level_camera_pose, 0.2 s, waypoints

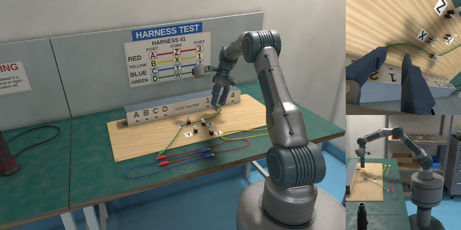R 174 603 1233, -29 95 -15, -81 -32 -48, 40. Base. Camera 679, -3 47 88, 100 7 0
R543651558471595485419468452040 B500500500

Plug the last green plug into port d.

R534651546478595477437468429040
